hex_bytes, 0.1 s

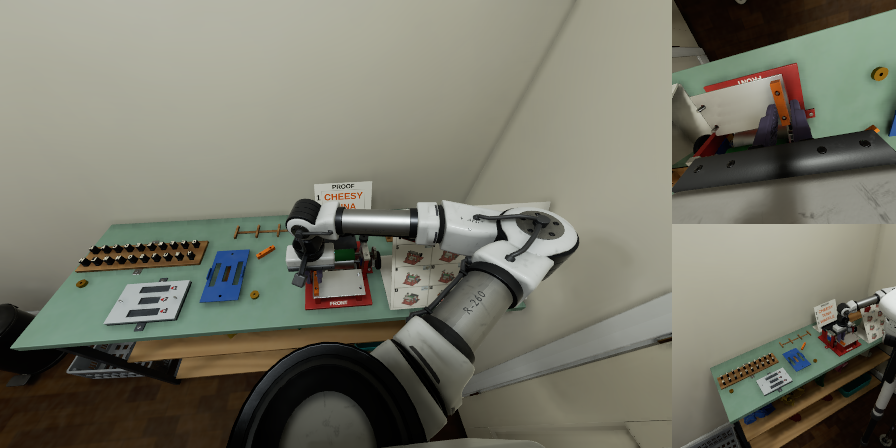R -59 543 306, 0 100 -2, -100 0 -7, 19. Base. Camera 657, 0 73 68, 100 0 0

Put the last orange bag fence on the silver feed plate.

7C28EE7F67FA8088E9D45800800800
